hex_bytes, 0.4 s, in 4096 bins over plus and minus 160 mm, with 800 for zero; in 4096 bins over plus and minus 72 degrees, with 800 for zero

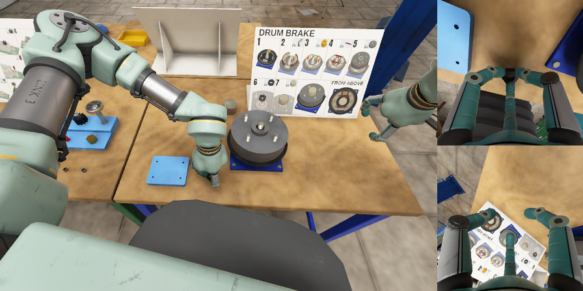R 434 399 367, 18 91 38, -98 21 -5, 56, tips 0 -36 146, 31 18 146, -31 18 147. L -24 537 278, 0 100 0, 68 0 73, 22, tips 0 19 146, 16 -9 146, -17 -9 146. Base. Head 13 54. Camera 564, 0 81 59, 100 0 0

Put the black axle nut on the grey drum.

8008008008008008009B68008008008008008008008008007BC93D4C7800801422F34800800800800800800800800800800800800800800
